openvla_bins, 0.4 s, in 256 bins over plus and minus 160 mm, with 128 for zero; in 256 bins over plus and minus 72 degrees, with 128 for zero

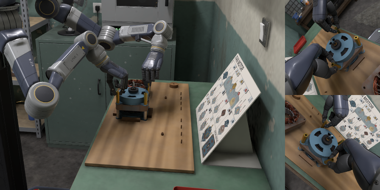R -97 -11 1339, -2 92 39, 99 -2 10, 0, tips 15 36 124, 17 57 125, 7 44 71, -10 40 63, -21 40 56. L 24 -45 1430, -1 92 40, 41 -36 84, 0, tips 14 -36 124, 16 -57 125, 7 -43 71, -10 -40 63, -21 -39 56. Base. Camera 643, 2 -92 -39

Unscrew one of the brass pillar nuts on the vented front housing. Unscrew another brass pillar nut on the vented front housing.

127 129 128 129 53 96 1 128 128 128 128 127 128 128 128 126 128 128 126 128 128 126 128 128 127 129 53 97 1 128 128 128 128 128 128 128 128 126 128 128 126 128 128 126 128 128 128
